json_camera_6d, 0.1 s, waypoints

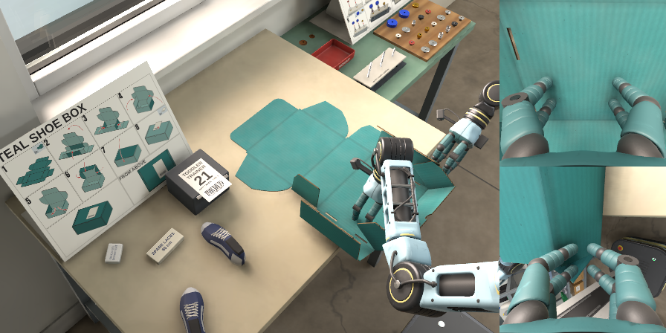R 483 1 1298, -58 80 11, 41 17 90, 12, tips 18 -14 131, 19 14 131, -19 15 131, -19 -15 131. L 310 104 1278, -1 61 79, 69 -57 45, 83, tips 18 50 131, 19 -50 131, -19 -50 131, -19 49 131. Base. Camera 1866, 1 -61 -79
{"right": {"position": [0.483, 0.001, 1.298], "rotation": [-0.701, -0.569, 0.430, 0.408, 0.174, 0.896], "gripper": 0.012, "thumb": [0.018, -0.014, 0.131], "index": [0.019, 0.014, 0.131], "middle": [-0.019, 0.015, 0.131], "ring": [-0.019, -0.015, 0.131]}, "left": {"position": [0.310, 0.104, 1.278], "rotation": [-0.726, -0.551, 0.411, 0.688, -0.571, 0.448], "gripper": 0.083, "thumb": [0.018, 0.050, 0.131], "index": [0.019, -0.050, 0.131], "middle": [-0.019, -0.050, 0.131], "ring": [-0.019, 0.049, 0.131]}, "base": [0.000, 0.000, 0.000]}

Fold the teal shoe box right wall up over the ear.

{"right": {"position": [0.481, 0.000, 1.299], "rotation": [-0.702, -0.567, 0.431, 0.408, 0.176, 0.896], "gripper": 0.015, "thumb": [0.019, -0.017, 0.132], "index": [0.019, 0.014, 0.131], "middle": [-0.019, 0.015, 0.132], "ring": [-0.019, -0.015, 0.131]}, "left": {"position": [0.310, 0.111, 1.284], "rotation": [-0.726, -0.547, 0.418, 0.688, -0.571, 0.448], "gripper": 0.087, "thumb": [0.018, 0.051, 0.131], "index": [0.019, -0.051, 0.131], "middle": [-0.019, -0.050, 0.132], "ring": [-0.019, 0.050, 0.131]}, "base": [0.000, 0.000, 0.000]}
